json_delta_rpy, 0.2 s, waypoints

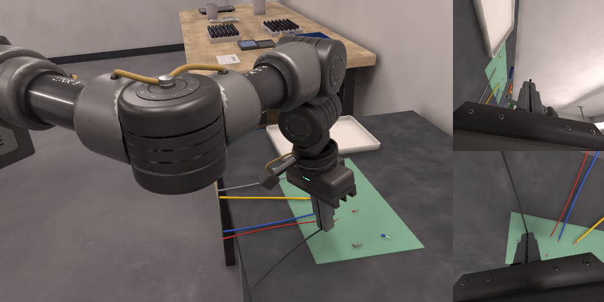R 349 -682 52, 14 -8 -99, 33 94 -3, 2. L 524 -377 124, 26 -97 0, 0 0 100, 1. Camera -179 -920 494, 68 57 -46, 61 -79 -8

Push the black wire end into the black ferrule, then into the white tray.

{"right": {"position": {"x": 6.3, "y": 4.8, "z": 6.6}, "rotation": {"roll": -0.6, "pitch": -0.9, "yaw": -2.5}, "grip": 0.00}, "left": {"position": {"x": 0.2, "y": 0.2, "z": -0.5}, "grip": 0.00}}
